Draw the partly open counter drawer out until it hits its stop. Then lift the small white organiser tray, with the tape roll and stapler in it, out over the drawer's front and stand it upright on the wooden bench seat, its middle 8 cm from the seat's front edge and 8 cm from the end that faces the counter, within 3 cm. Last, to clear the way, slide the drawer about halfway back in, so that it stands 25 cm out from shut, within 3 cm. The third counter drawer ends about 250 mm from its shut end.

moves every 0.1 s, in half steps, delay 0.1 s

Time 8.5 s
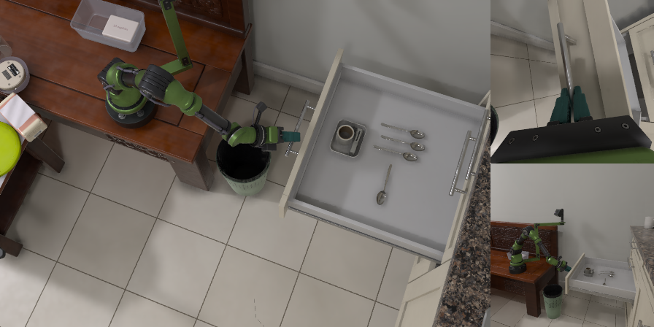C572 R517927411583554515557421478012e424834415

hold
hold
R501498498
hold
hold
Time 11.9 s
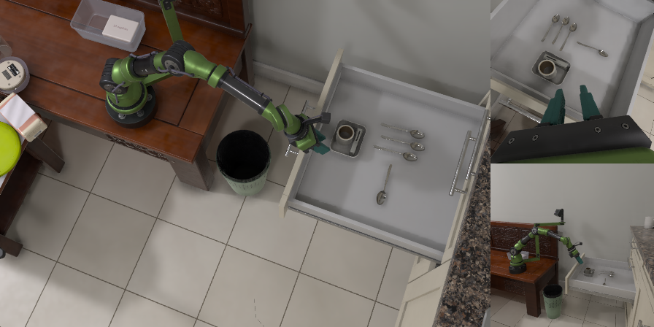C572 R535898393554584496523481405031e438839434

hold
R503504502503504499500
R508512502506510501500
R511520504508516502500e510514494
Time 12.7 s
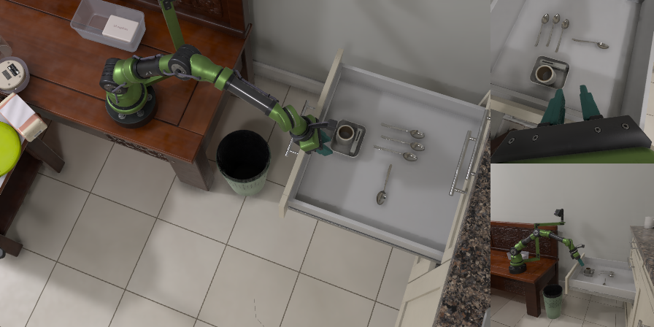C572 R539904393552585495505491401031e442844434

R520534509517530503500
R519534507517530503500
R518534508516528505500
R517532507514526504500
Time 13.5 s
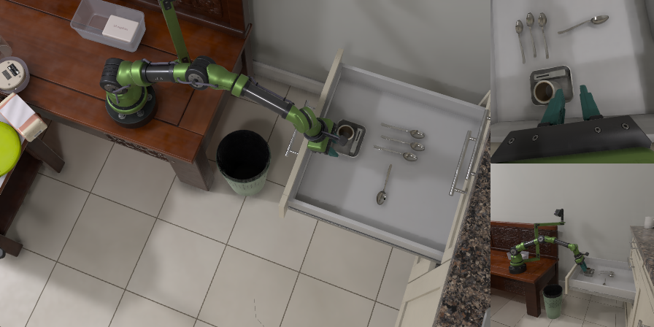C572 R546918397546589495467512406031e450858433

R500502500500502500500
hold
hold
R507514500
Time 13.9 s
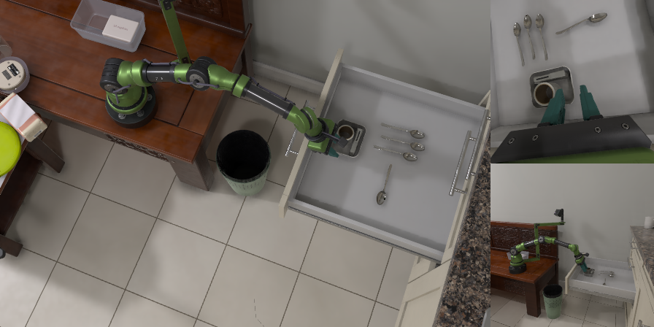C572 R547918397546589494464513408031e451859433

R515530497
R520542498
R522546499
R520540498
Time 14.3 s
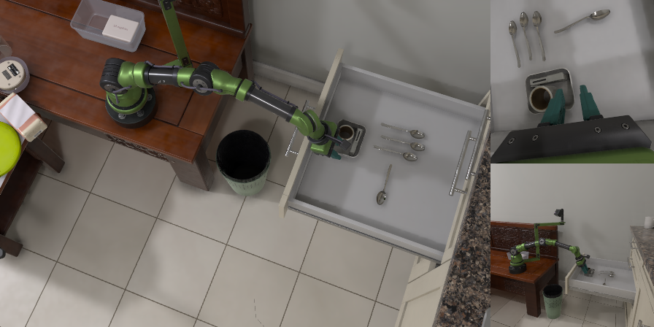C572 R550924397546589494464513408031e453865432

R515530497499500497500
R510518499
hold
hold
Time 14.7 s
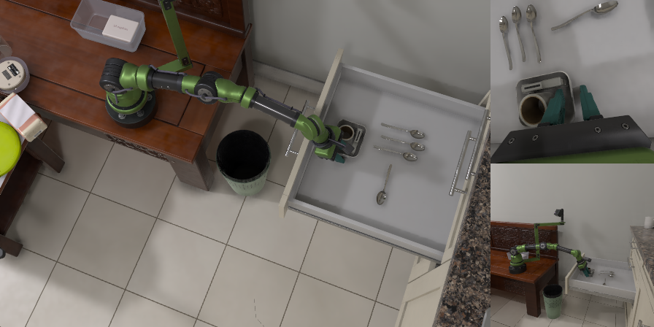C572 R553931396547588494464513408031e454874429

R500498500500500500469
hold
hold
hold
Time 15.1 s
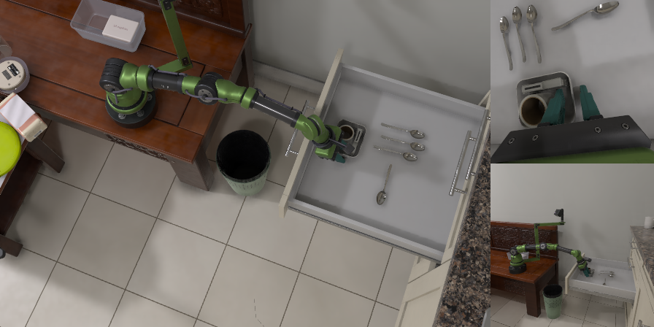C572 R553930396547588494464513408031e454874429

hold
hold
hold
hold
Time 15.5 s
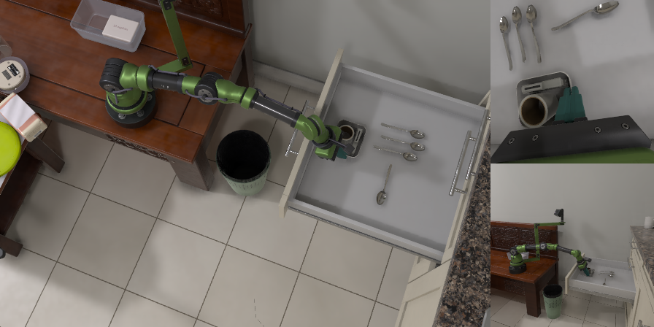C572 R553930396547588494464513408002e454874429

R496486502
R492468502
R490446506
R484432507
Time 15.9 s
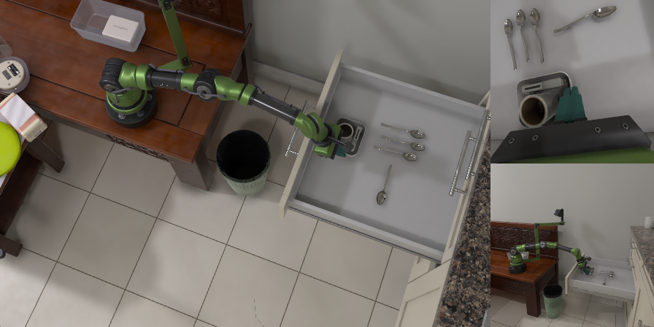C572 R552926397547588494464513408002e454871430

R482418508
R479412508
R479418508502500501500
R483428506
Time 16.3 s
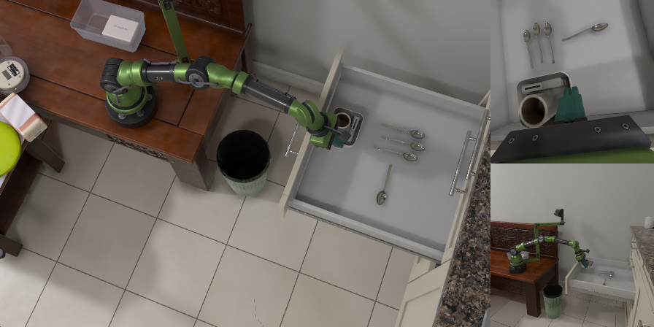C572 R548908399547588494464513408002e450859433

R488446505
R493462505
R495482501
R498492499501500498500
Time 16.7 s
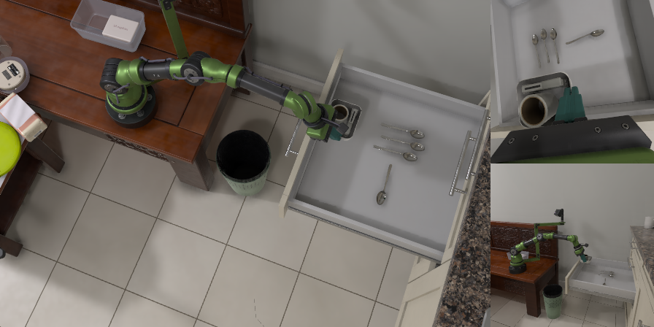C572 R545898399546588495464513408002e448853434

R500500500
hold
R499500502
R485498503500494500500
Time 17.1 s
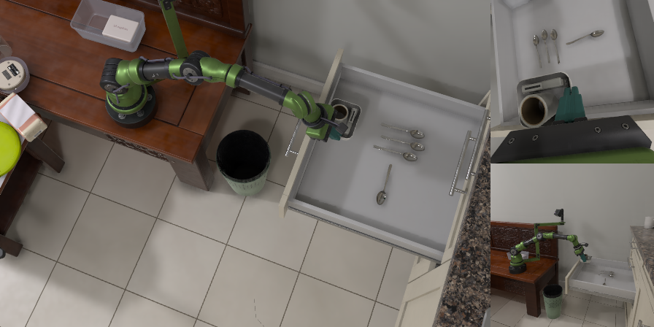C572 R545898399547588495464514408002e447852434

R466498506500488500500
R445498512501480498500e452428507
R425498517502472501500e434418494
R411498522502466501500e423420485
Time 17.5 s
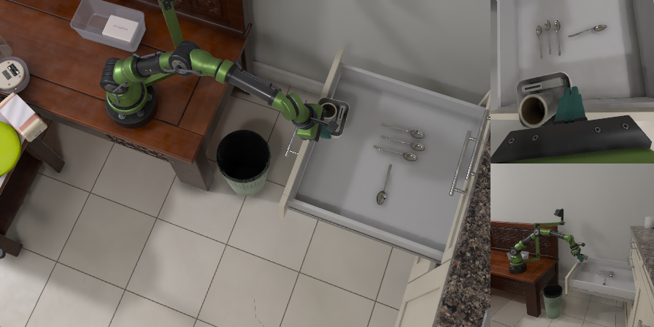C572 R536898401548588500475514404002e441843436

R405498523500464500500e424430488
R402500521500464500500
R403502520501464503500
R406508519501464503500
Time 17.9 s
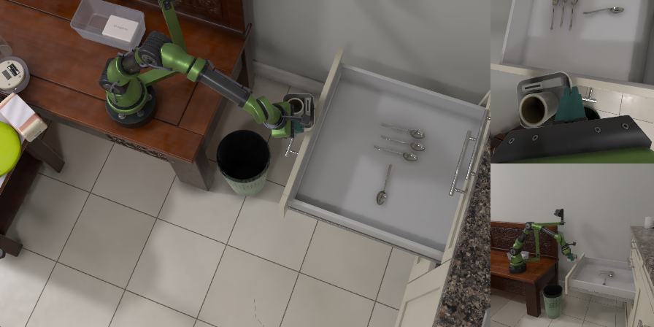C572 R515898406546588512501513401002e425827434

R407514517502464501500
R409518517502462501500
R413522514502462501500
R414528512502464501500
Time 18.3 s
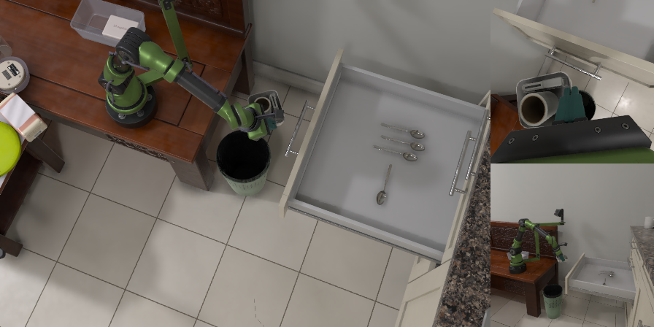C572 R496901410541588524528513405002e412820433

R414532512502464501500
R415536511502464501500
R417538512502464501500
R418538510502464501500
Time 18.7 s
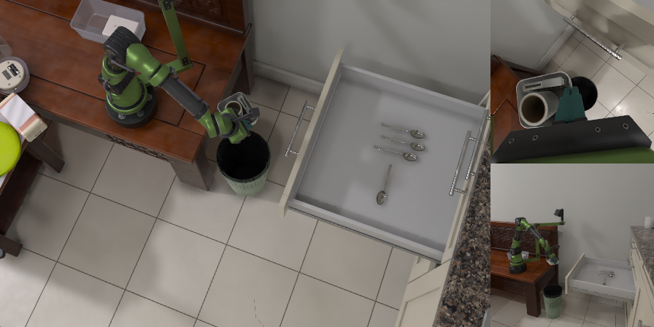C572 R477908413533588534553513416002e405817433

R418536510501464503500
R418536510501464503500
R415538511502464501500
R416538509502464501500
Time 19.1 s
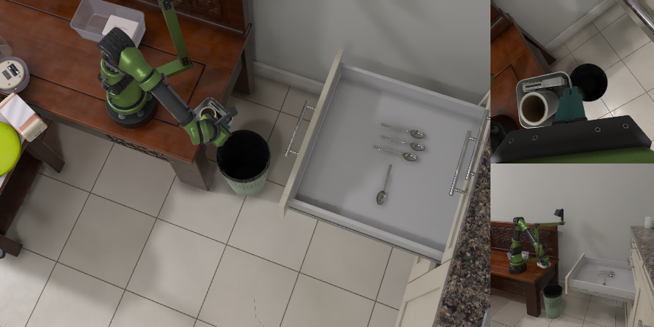C572 R459916415522588542574513434002e402817432

R418536510502464501500
R422538510501466503500
R429540510499470502500
R442546508500478500500
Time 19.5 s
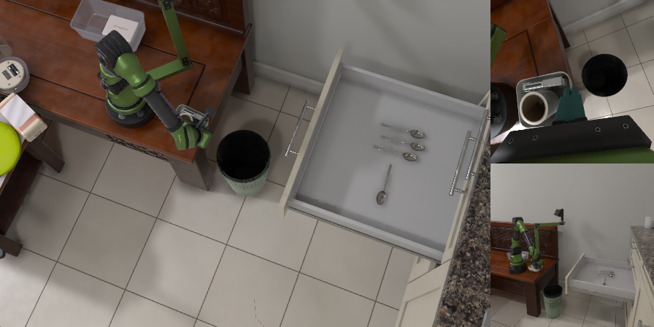C572 R442925418510588546588514455002e400817430

R457552507500486500500
R472548504
R485540505
R494530503
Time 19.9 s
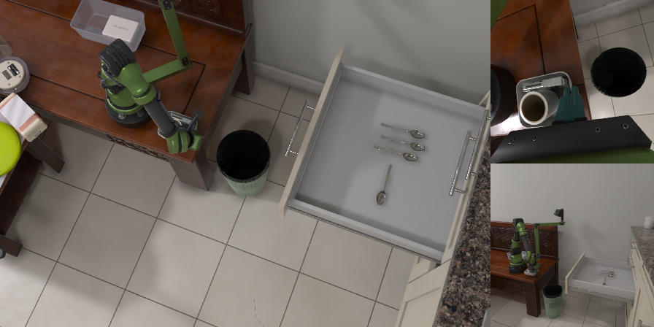C572 R433935419506588547592513463002e402819425

R500522500
R500512500
hold
hold
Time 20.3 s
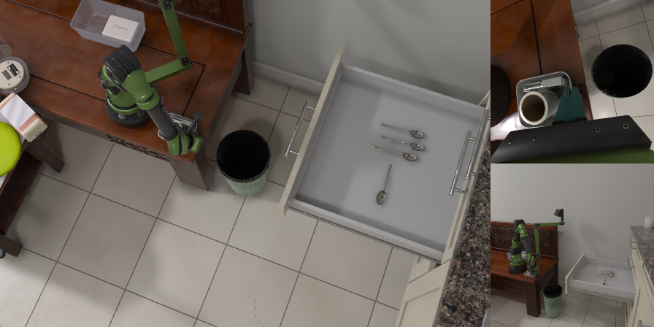C572 R433940419506588547592513463002e405821422

R500500500500500500525
hold
hold
hold
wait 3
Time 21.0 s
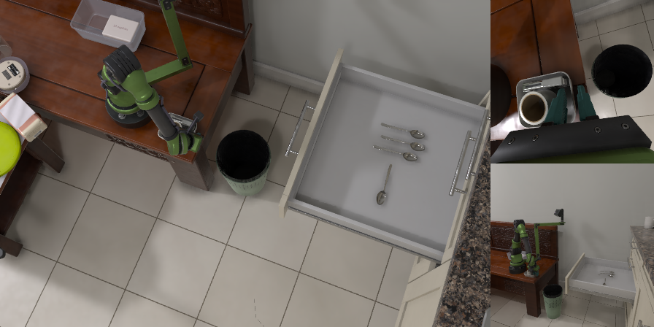C572 R433940419506588547592513463027e405821422

hold
R499486490
R499468481
R504446473500502500500
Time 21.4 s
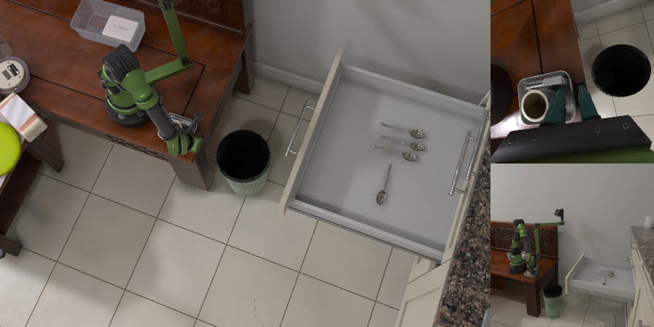C572 R433937418506588547592513463027e404820422

R516436468499506497500
R548446473500514488500
R582464483501522482500
R598478490500528479500
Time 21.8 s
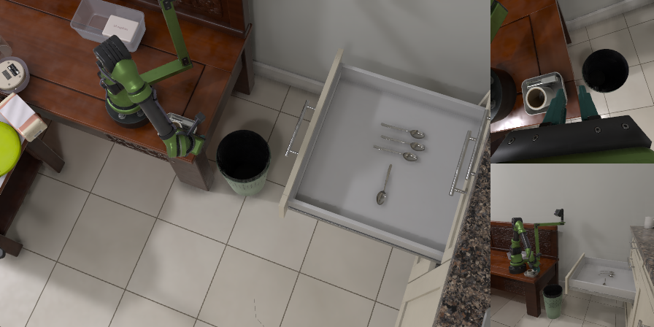C572 R440926412515588546589508456027e399817427

R603486495499530478473
R604488496499530478500
R603488495500530477500
R603488495500530477500
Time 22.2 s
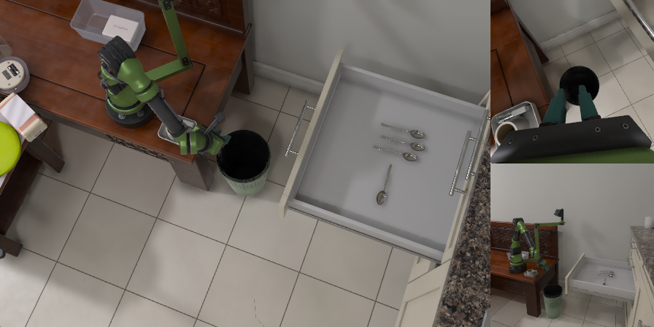C572 R462922411537584540578495438027e402818426

R601488494499530478500
R601486494499530478500
R602486492500532477500
R602486492500532477500
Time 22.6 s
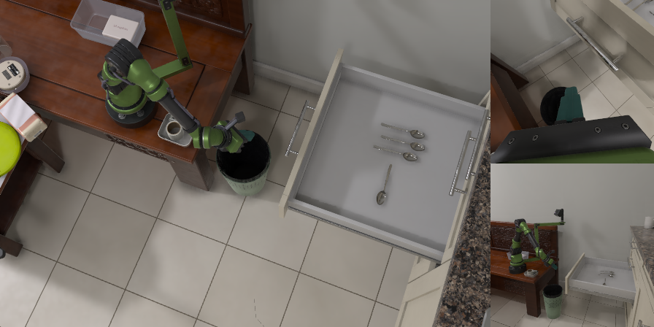C572 R484919410558576529561484422000e406820425

R599486493499530478500
R590486492498528480500
R582488495499524481500
R566492494499520486500
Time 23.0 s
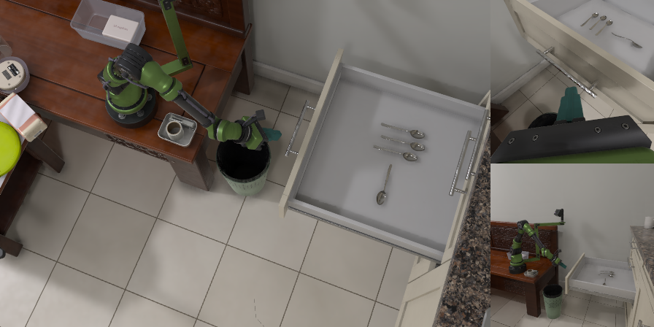C572 R505916408574566515540476412000e412823424

R552494494499516490500
R544496491500510493500
R542498487499506495500
R543500486
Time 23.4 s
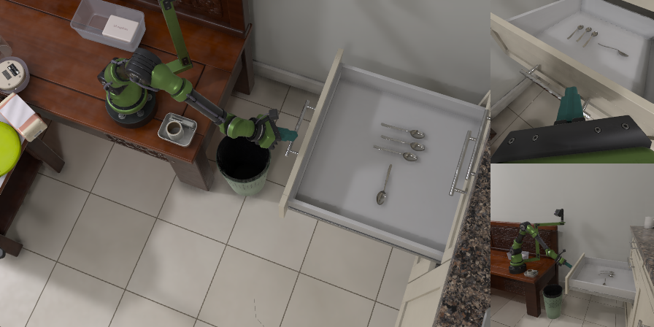C572 R516915406579561507529473408000e417826422

R545500482499502497500
R555500477500504496500
R570500471500506493500
R579500467501508491500
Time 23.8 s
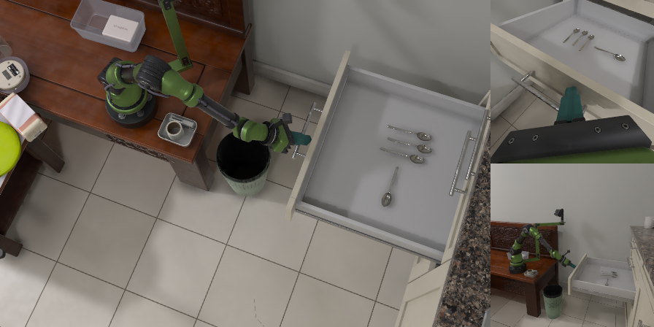C572 R527915402581559505526472408000e423831420

R580500466501508491500
R581500464499508490500
R583500465499510490500
R583498465501510491500
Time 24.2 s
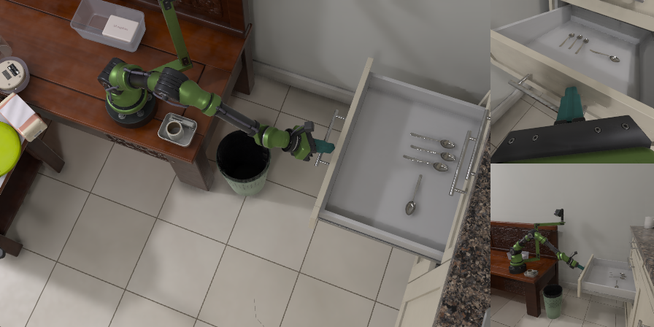C572 R545915395585553501519471406000e433842417

R580498466501508491500
R577498466501508491500
R572500468500508493500
R559500474500506493500
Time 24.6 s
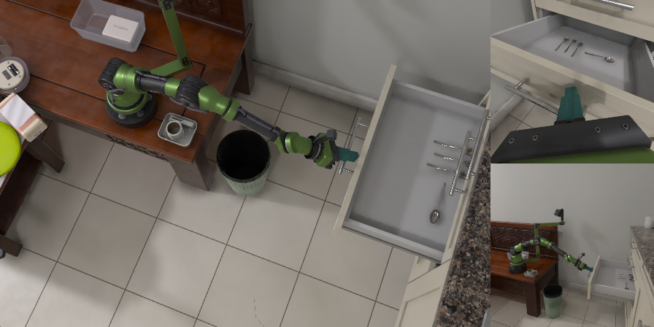C572 R562915388588548495511470405000e444856418

R546500481499504495500
R537498484500504496500
R529498489500504496500
R517498494
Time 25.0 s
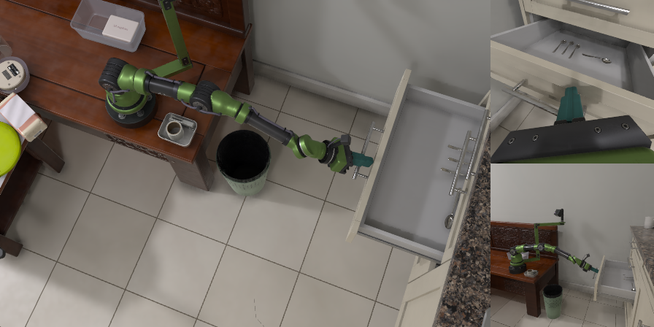C572 R572915384589545493507470405000e451872421

hold
hold
hold
R486494504499500502500
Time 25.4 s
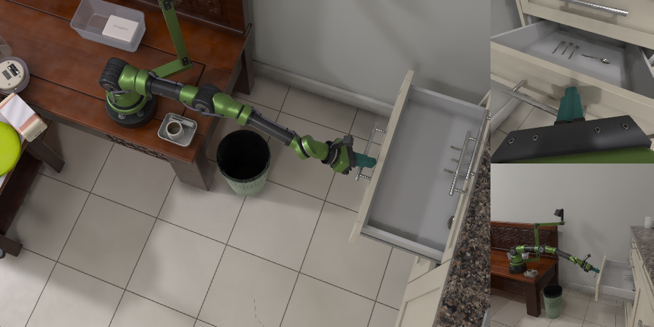C572 R573915384589544492506470405000e452877421

R471488511499500506540
R450482522501500510540
R435478529502500513540
R426476531503500515540
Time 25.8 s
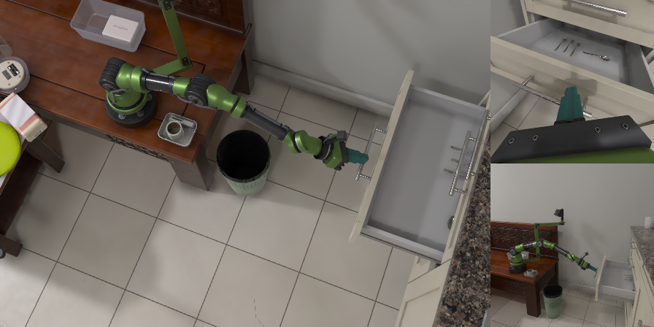C572 R565912387587548492508470405005e449864423

R428480528503500515540
R444484521502500513540
R462490513501500510540
R482496508500498504539
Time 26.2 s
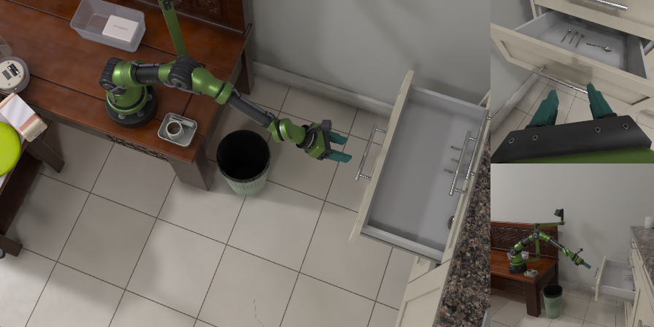C572 R552908392582556492510472405062e441845427

R495500501
hold
hold
hold
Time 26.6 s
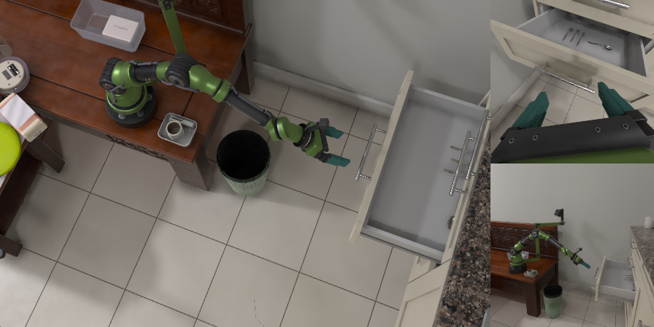C572 R551907393582557493511472405094e439843427

hold
hold
hold
hold
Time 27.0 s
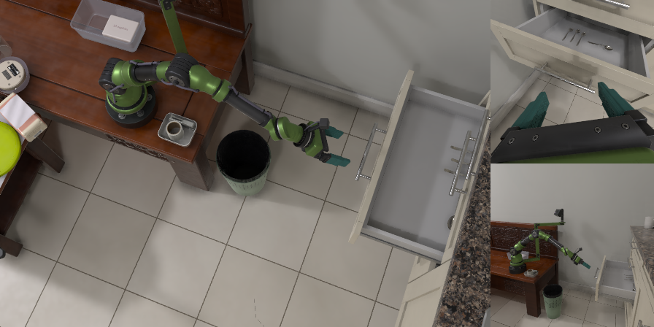C572 R551907393582557493511472405094e439843428

hold
hold
hold
hold
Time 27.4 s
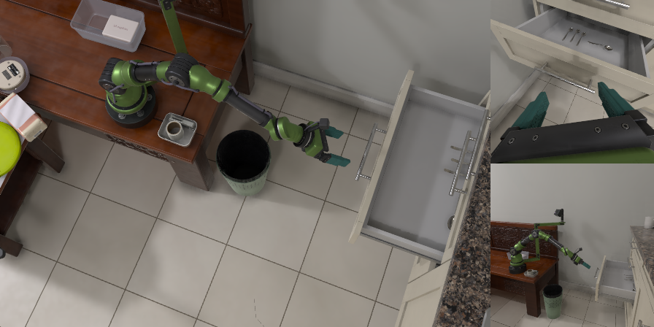C572 R551907393582557493511472405094e439843428

done
